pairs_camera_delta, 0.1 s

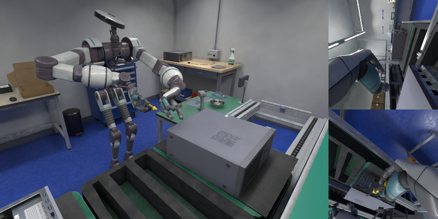R -104 -24 1127, 78 27 -57, 5 88 48, 14, tips 21 40 153, 34 73 154, 8 75 154. L 55 31 872, 38 76 -53, 77 6 64, 24, tips 21 -27 153, 22 -89 155, 9 -54 93. Base. Camera 1496, -1 -91 -41

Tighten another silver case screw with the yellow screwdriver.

R: position x=+2 y=-1 z=+0 rotation rx=-15.0 ry=-5.5 rz=+14.9 grip=-13 thumb thumb_x=+1 thumb_y=+20 thumb_z=-6 index index_x=-2 index_y=-10 index_z=-4 middle middle_x=+0 middle_y=-8 middle_z=-3 | L: position x=+0 y=+0 z=+0 grip=-1 thumb thumb_x=+0 thumb_y=+0 thumb_z=+0 index index_x=+0 index_y=+0 index_z=+0 middle middle_x=+0 middle_y=+0 middle_z=+0 | base forward=+0 left=+0 turn_left=+0.0
